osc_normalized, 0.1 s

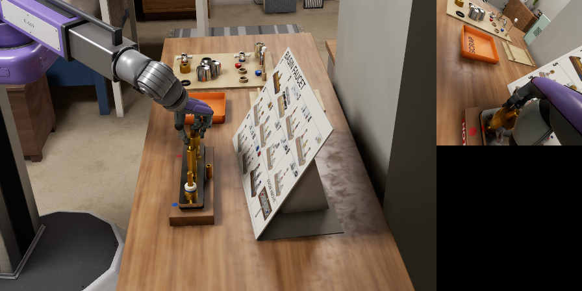R 606 -267 87, 0 0 -100, 60 80 0, 29, tips 15 24 121, 24 68 123, 7 69 123, -8 30 73, -16 31 64. Camera 832 -1480 824, -11 84 -53, 99 11 -4

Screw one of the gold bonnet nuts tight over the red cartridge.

[0.001, 0.007, -0.005, 0.001, -0.002, -0.329, 0.69, 0.000, 0.000, 0.000, 0.000, 0.000, 0.000, 0.000, 0.000, 0.000, 0.001, -0.004, -0.012, 0.002, -0.001, -0.009]
